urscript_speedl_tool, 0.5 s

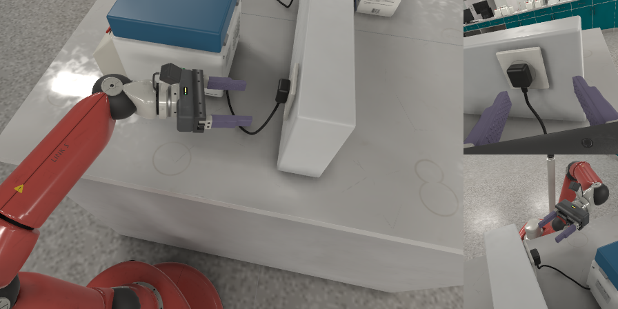R 29 416 342, 98 16 10, 10 0 -99, 75. Camera 1436, 2 87 48, 100 -2 0

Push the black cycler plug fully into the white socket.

speedl(in_tool([0.001, 0.002, -0.003, 0.03, -0.02, 0.00]), a=5)
rq_move(81)
